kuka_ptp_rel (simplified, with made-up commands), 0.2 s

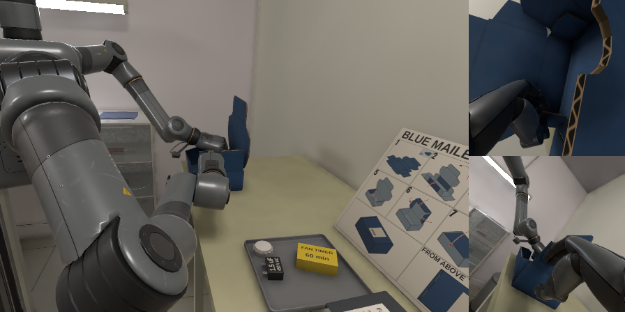R joints 6 66 -47 136 53 3 -9, 429 -25 83, 36 66 -66, 32 58 75, 50, tips 17 14 124, 27 80 125, 6 80 125, -13 40 66. L joints 85 71 -124 108 -36 -35 102, 605 175 38, 62 19 -76, -59 76 -29, 0, tips 10 -36 107, 24 -48 108, 6 -45 64, -14 -43 57. Torso joints 620. Base. Camera 74 -711 407, 52 79 -32, 84 -53 4

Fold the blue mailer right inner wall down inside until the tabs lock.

R: PTP_REL {A1 1.20, A2 -7.10, A3 -0.23, A4 -2.78, A5 -1.51, A6 -3.18, A7 -1.40}
R: SET_middle({middle_x 0.0, middle_y -0.3, middle_z -1.0})
